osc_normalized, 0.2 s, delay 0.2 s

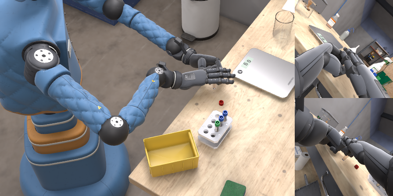R 630 -266 5, 52 -7 -85, 85 -8 53, 27, tips 58 103 74, 33 142 98, 6 152 102, -22 144 97. L 651 -260 41, 2 -99 -10, -100 -2 -1, 12, tips 17 -29 124, 24 -58 125, 6 -57 126, -13 -40 67. Camera 314 -1375 1409, 5 62 -78, 98 -17 -7

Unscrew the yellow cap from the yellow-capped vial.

[0.000, 0.000, 0.000, 0.000, 0.000, 0.000, 0.47, 0.000, 0.000, 0.000, 0.000, 0.000, 0.000, 0.000, -0.006, 0.005, 0.000, 0.000, 0.000, 0.000, 0.000, 0.000, 0.000, 0.000, 0.000, 1.00, 0.009, -0.113, -0.034, -0.005, 0.033, -0.018, 0.000, 0.063, -0.026, 0.001, 0.000, -0.008]
